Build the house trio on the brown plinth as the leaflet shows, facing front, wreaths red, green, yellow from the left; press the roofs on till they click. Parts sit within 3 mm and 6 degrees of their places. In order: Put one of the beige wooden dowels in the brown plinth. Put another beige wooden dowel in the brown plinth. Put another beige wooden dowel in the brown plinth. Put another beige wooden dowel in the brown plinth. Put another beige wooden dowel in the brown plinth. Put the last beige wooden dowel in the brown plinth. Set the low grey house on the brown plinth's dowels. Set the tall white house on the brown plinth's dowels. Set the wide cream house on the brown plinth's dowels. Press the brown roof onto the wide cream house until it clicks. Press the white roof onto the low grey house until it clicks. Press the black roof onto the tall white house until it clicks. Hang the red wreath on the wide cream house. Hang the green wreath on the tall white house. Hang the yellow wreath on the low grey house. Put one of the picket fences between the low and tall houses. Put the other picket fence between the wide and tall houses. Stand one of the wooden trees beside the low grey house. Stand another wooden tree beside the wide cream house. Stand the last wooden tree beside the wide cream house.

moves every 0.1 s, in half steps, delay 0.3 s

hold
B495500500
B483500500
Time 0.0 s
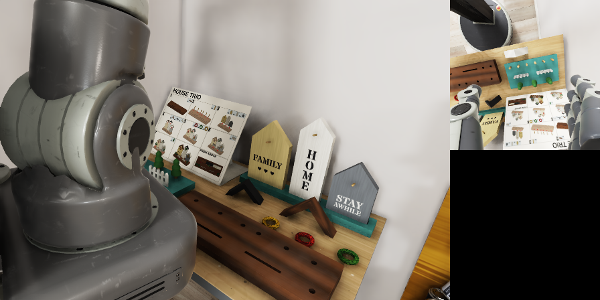C522 R440524450500600500438500578152t500408676i530590678m500590678r470590678e474434359

B471500500
B468500500
B478500500
hold
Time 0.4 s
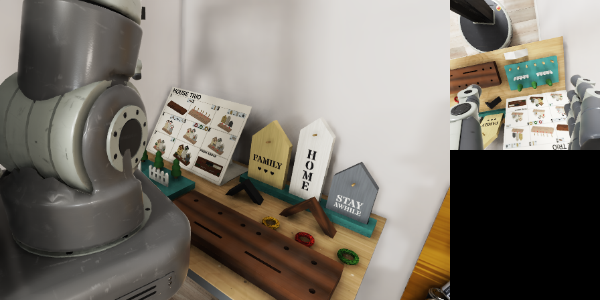C522 R435524446500600500438500578152t500408676i530590678m500590678r470590678e469434355

hold
hold
hold
hold
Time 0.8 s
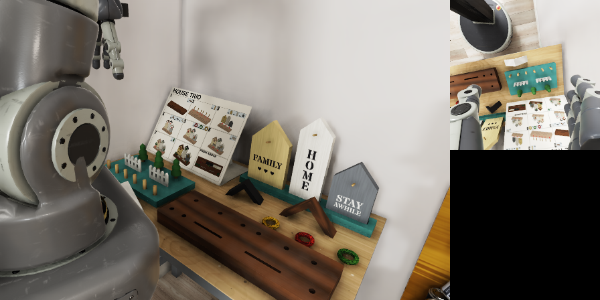C522 R430524442500600500438500578152t500408676i530590678m500590678r470590678e464434351

hold
R504508499
R508518497501498502500t500504500i500496500m500496500r500496500
R516532498502496503500t500512500i500488500m500488500r500488500
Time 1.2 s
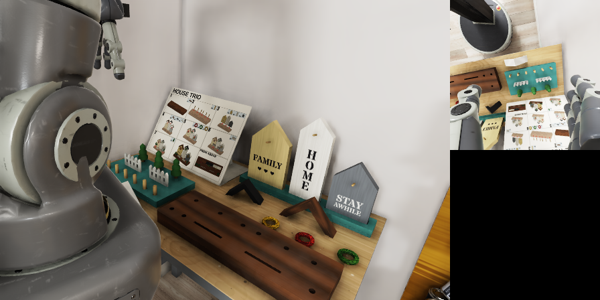C522 R430524442500600500438500578152t500408676i530590678m500590678r470590678e464434351

R525546496502494503500
R534564495504494505500t500510499i500490499m500490499r500490499
R540578492505492506500t500508499i500490499m500490499r500490499
R542586493505490506500t500507500i500489500m500489500r500489500
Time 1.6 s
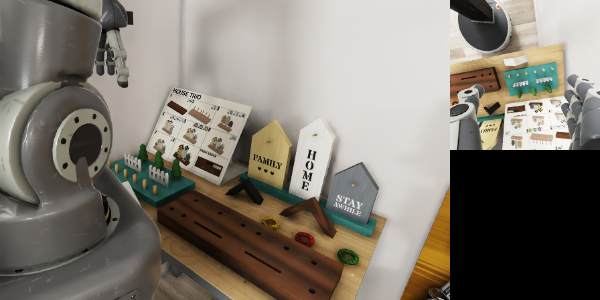C522 R433531441498600501436498577139t500417677i530580679m500580679r470580679e465434351

R542592493506490508500t500506500i500488500m500488500r500488500
R542594493506492508500t500507500i500487500m500487500r500487500
R542592493506492505500t500507499i500488500m500488500r500488500
R541592494506492505500t500508499i500488500m500488500r500488500
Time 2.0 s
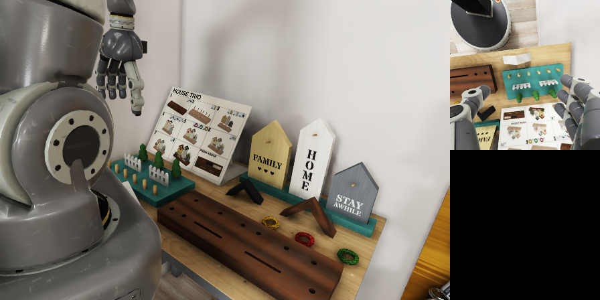C522 R442549440493600504431492572118t500426676i530567678m500567678r470567678e470435353

R541594494506492505500t500509499i500488500m500488500r500488500
R542594496505492504500t500510500i500488500m500488500r500488500
R539592495505492504500t500511500i500488500m500488500r500488500
R536590495507492502500t500511500i500488500m500488500r500488500
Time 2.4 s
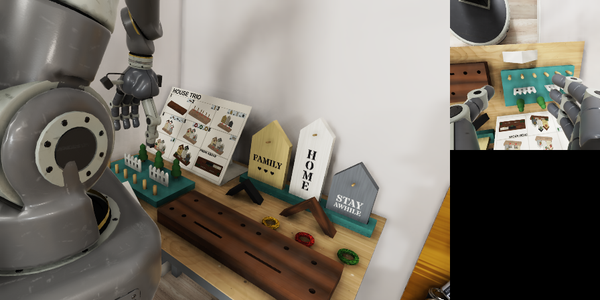C522 R451570439489599507427487567095t500434676i530552678m500552678r470552678e477439359

R534588495507494502500t500511500i500488500m500488500r500488500
R523574497506494501500t500511500i500488500m500488500r500488500
R514558499503496500500t500512500i500488500m500488500r500488500
R506540498503498500500t500512500i500489500m500489500r500489500
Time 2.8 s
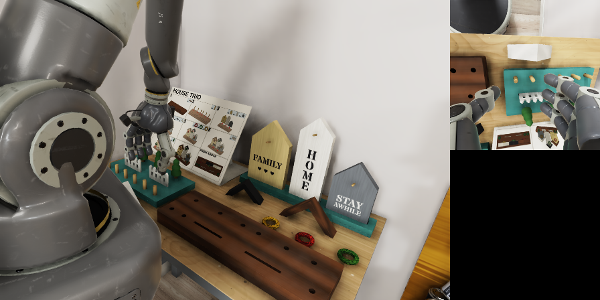C522 R459590438486598510424483562069t500446676i530538678m500538678r470538678e486447369

R504524499t500512500i500495500m500495500r500495500
R502510499t500512500i500496500m500496500r500496500
R500502500t500512500
Rt500512500
